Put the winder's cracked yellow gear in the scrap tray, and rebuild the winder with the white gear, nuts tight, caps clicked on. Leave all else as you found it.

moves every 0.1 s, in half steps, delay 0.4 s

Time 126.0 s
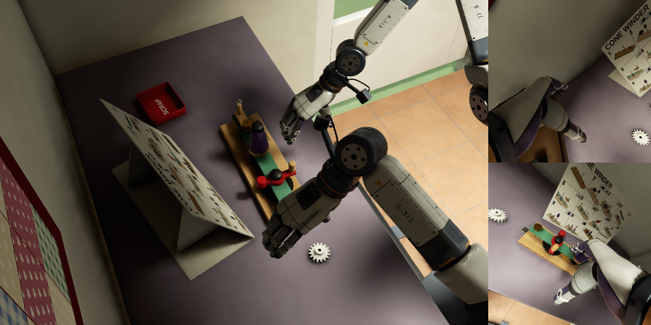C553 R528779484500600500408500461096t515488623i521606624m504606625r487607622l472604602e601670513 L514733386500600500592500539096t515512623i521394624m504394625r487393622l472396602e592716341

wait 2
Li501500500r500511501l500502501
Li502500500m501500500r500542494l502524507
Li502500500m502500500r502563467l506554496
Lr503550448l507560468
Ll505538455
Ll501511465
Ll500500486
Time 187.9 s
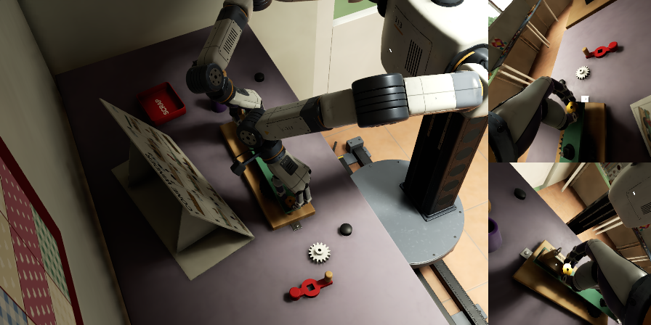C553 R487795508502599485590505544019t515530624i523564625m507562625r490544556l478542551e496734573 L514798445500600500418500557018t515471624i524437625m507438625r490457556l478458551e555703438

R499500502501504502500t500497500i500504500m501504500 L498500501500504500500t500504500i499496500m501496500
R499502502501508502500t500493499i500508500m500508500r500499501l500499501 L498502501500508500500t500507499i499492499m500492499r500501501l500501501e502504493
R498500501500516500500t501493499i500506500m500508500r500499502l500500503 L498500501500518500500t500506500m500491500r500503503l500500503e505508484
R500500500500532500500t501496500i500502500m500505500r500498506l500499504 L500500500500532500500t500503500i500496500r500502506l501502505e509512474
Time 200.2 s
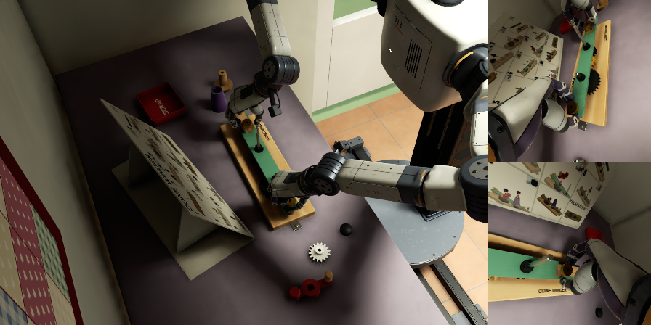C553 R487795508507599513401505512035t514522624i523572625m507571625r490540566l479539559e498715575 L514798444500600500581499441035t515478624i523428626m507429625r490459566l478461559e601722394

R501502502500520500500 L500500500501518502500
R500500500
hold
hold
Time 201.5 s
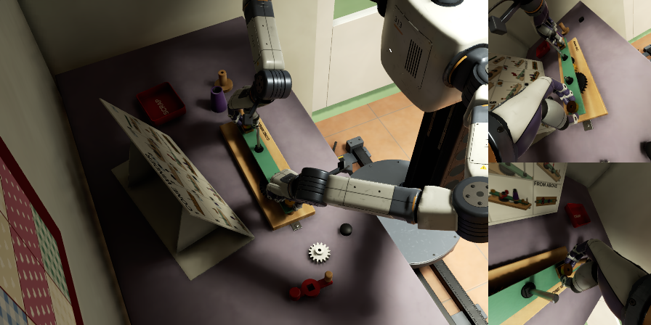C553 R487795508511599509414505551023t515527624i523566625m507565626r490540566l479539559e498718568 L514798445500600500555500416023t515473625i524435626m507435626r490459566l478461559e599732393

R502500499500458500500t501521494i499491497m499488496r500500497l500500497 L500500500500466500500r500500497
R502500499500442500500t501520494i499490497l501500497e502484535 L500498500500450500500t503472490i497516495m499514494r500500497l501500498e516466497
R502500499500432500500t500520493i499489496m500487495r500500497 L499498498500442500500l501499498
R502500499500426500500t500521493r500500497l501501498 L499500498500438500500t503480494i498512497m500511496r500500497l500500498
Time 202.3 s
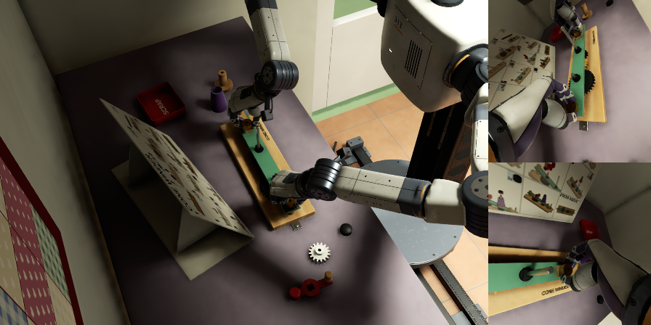C553 R487795508506599514400505505019t516529624i524564625m506563626r490540562l479540556e498715578 L514798445500600500583500445019t515470624i524437626m506436625r490459560l479460555e602724393

R503500503499396498500l500501498 L499500498498410501500t504473490i497515495m500514494r500499498e461528510
R503500503498402499500e517492564 L499500498500416500500t503473489i497516494r500499499l500499499
R503500503498418499500r499501499l500501499e515486543 L499500498500430500500r500499499
R502500501499430498500 L499500498500440500500t503473490
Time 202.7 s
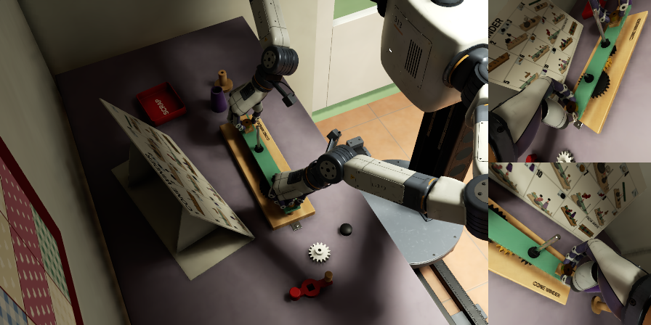C553 R487795508497599515414505448019t516529624i524563625m506563626r491540559l479540553e500714592 L514798445500600500600500490019t515471624i524437626m506436625r490459557l478459552e602732392

R501500502500434500500 L499498498500444500500t502480494i498511497m499510496r499499499
R501498502500436500500r500501499l500500499e501516518 L500498500500446500500
R501498502499438498500t500523492i498489497m499485494e495552525 L500498500499446498500t503477492i497512496m499511495e451496525
R500498500499438498500t499520493i498491497m499486494r500501499e491578526 L500498500499448498500t503479493i497510496m499510496e452488529
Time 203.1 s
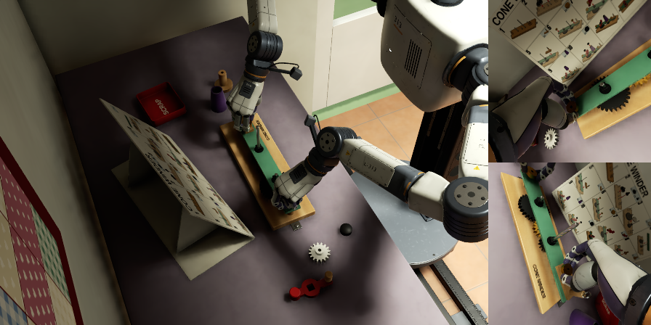C553 R487795508489599510464505407019t516530624i524563625m506563626r490541557l478541552e503712602 L514798445500600500589500545019t515471624i524438626m507437625r490458556l478458551e592734396

R501498502500432500500t500524491i498489496m499485493e491592517 L500498500498446499500t503478493i498511496
R501498502500420500500t499522493i498491497m500487494e489586497 L502496499498434501500t504476491i498512495m499511495
R499496502500408500500t499520493r500501500e493546490 L502496499500424500500t504473490i498514495m499513494e443494540
R499496502500396500500t500523492i498490497m500486494e482538449 L500496500500414500500t504471489i497515495e440460550
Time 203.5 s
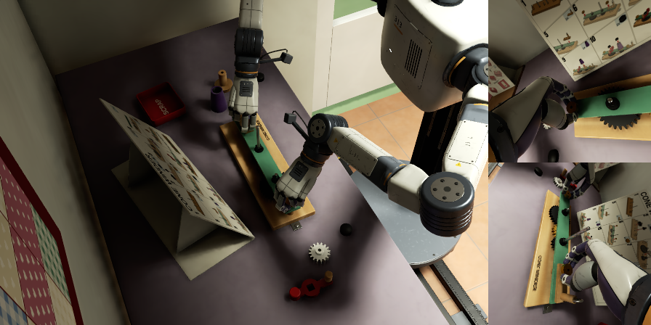C553 R487795508486599504509505401019t516529624i524563625m506563626r490542556l478542551e502721607 L514798445500600501565500576019t515471624i524438626m507437625r489457555l478458551e582734401

R499496502501386502500t502526490i498489496m499484492 L500494500500406500500e439432560
R497500503500382500500t502528490i498488496m498483492 L500496500499402498500i497514495m499513494e444428565
R496498499500380500500 L500496500499400498500e455432564
R498498499502400499500m499483492 L500496500500416500500e469452549
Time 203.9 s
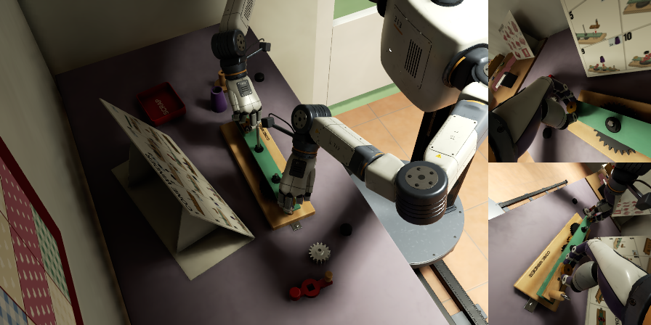C553 R487794508486599494571505430019t514529624i524562625m507563626r490543556l478542551e499734602 L514798445500600500512500599018t516471624i524438625m506437625r489457555l478458551e570731409

R499498498502426501500t503527490 L500496500500438500500e482474531
R499498498502456501500 L502498499502464499500
hold
R500500500501496504500 Lt501477492i498512496m500511496
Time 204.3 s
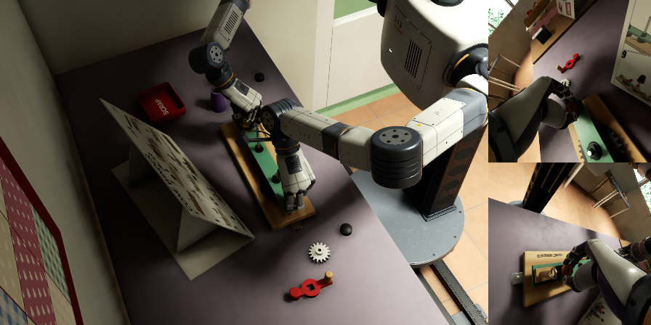C553 R487794508496599485600504503019t514529624i524562625m505563626r490543556l478542551e496737584 L514797445500600499447500585018t516470624i524438626m506437625r489457555l478458551e560718422

Lt500481493i498510496m500509496
Rt502523492i498491497m499485493
Rt502519494i498493498m499487494 Lt501481494i498510497
R500488500500502500500t501517495i498494498m500488495 L502486501500504500500t501482495i498509498m500509497
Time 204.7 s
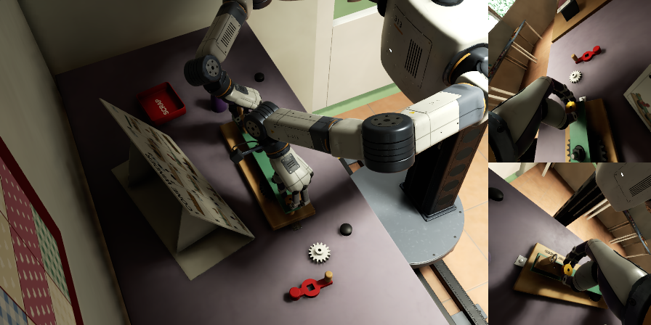C553 R487794508499599485597504522019t515529624i524562625m506563626r490543556l478542551e496737579 L514797445500600500434500575018t516470624i524438626m506437625r489457555l478458551e559717423

R502470499500506500500t501516495i499494498 L505468503500508500500t501483495m500508497e507468504
R515468502500526500500 L515468508500530500500e514446506
R531480505500554500500i499495498m499489495 L529480514498558501500t501484496i499508497m500508497e524446497
R540498509500576500500 L543498518498580501500
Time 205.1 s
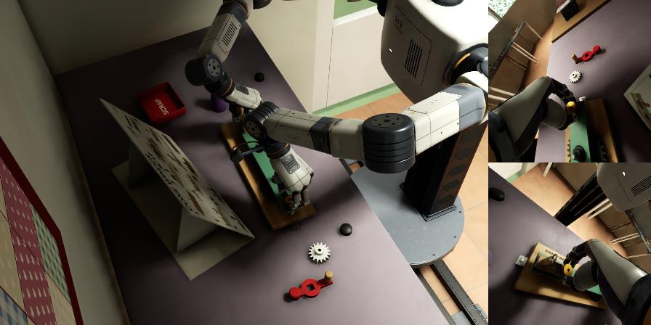C553 R487794508498599485597506522019t515529624i524563625m506563626r490543556l478542551e496736579 L514797445500600500435500576019t516471624i524438625m506437625r489457555l478458551e560717423

R542510508500584500500t501518495i499494499m499488495e515500590 L546512520500588500500t501482495i499509497m500509497
R546520507499586498500t501520494i499493498m499487494e520494588 L548522519502590499500t501480493m500510496e537494464
R545524505499588498500t501521494i499492498 L546528520500590500500t502479493i498510497
R546528507500588500500 L548534519500590500500
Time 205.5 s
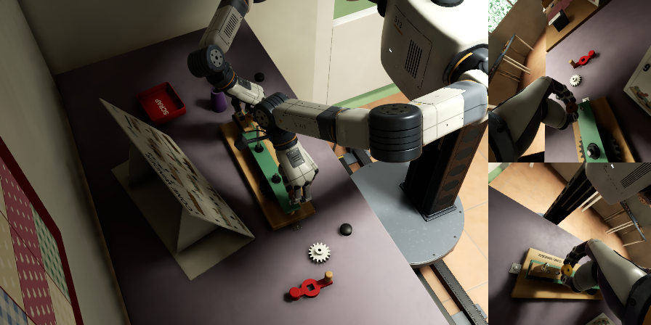C553 R491789509494599486600506496020t515528624i524563625m507563626r490543556l478542551e497735590 L518792447500600500459500591019t515471624i524438626m506436625r489457555l478458551e564707422

R544532508500588500500 L548538521500592500500e548536444
R542532506498580501500 L541542519500580500500e547556440
R539532503498572501500 L533546513500566500500e543566447
R534534502498566501500e507502515 L526546511500554500500e540566454
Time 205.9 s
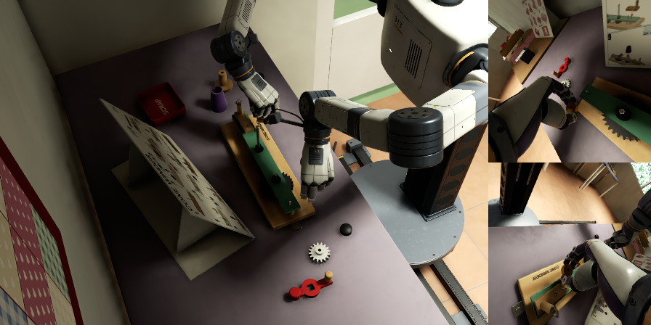C553 R501794511486599495573506432019t515529624i524562625m506563625r490543556l478542551e501734607 L529798451500600500532500595019t515471624i524438626m507436625r489457555l478458551e572707414

R535546504499566498500e503548511 L517542507500534500500e531566465
R533554505499564498500e503576503 L507536504
R518548503498544501500e502560499 L500522500t502486496i498507497m499507497
R504534501 L498506501501500502500
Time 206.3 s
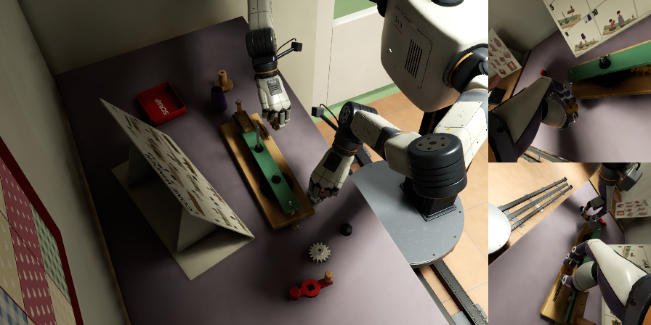C553 R508800512485599501533506406019t515529624i524562625m506563625r490543556l478542551e503732613 L536806454500600500572500570019t515471624i524438626m507436625r489457555l478458551e581720403

R501520502t501517495i499494498m500488495
R500506500t500514496i499496499m500489496 Lt502484496m500508497
Lt501485496i499507498m500507497
R500500500500502500500
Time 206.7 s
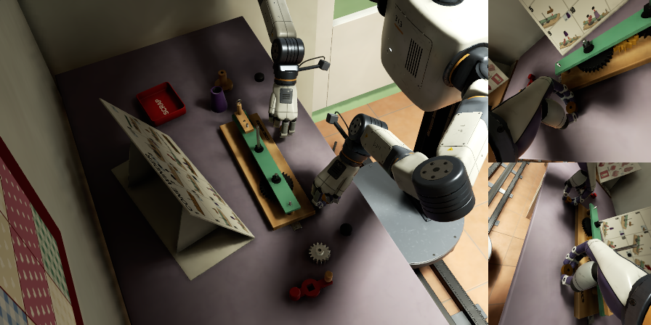C553 R513810513486599505497505400019t515529624i524562625m506563625r490543556l478542551e504743613 L538812455500600499579500562019t515471624i524438625m507436625r489457555l478458551e583726401

hold
hold
R500502500t500511497i499497499m500492497 Lt501489497i499506499m499506498
Rt500504499i500499500m500497499 Lt500496499i500502499m500502499
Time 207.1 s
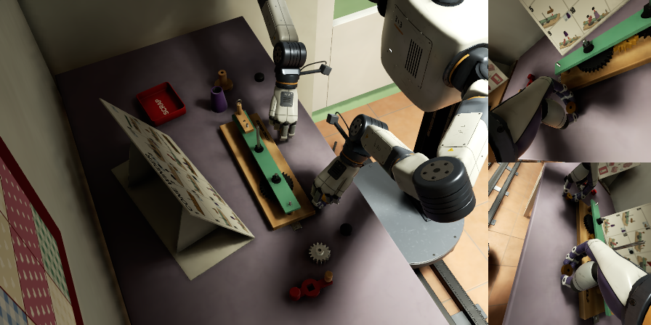C553 R513811513486599505497505400020t515528624i523563625m506563626r490543556l478542551e504744613 L538812455500600500579500562019t515471624i523438625m507436625r489457555l478458551e583726401

Rt500499500i500501500m500501500 Lt500501500i500499500m500499500
Rt500497500i500504500m500503500 L500502500t500503500i500497500m501497500
Rt500496500i500506500m500505500 Lt500505500i500495500m500495500
Rt500485499i500519500m500519499r500498503l500499504 Lt500516500i500481500m500483500r500502504l501502502
